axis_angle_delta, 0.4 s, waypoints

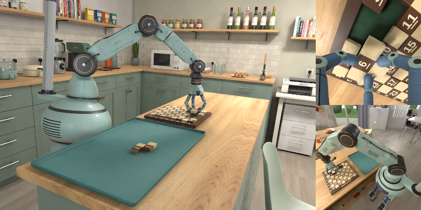R 362 -469 898, 1 -1 -100, 2 100 -1, 38, tips 0 -29 134, 21 13 133, -23 13 133. Base. Camera -940 -890 1245, 87 44 -24, 46 -89 5

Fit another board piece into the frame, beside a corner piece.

position: 0.0 0.0 -0.6; rotation: -0.44 -0.90 -0.01 0.9; gripper: 2.3; thumb: 0.0 0.5 -0.3; index: -0.1 -0.3 -0.1; middle: 0.3 -0.4 -0.2
base: 0.0 0.0 0.0
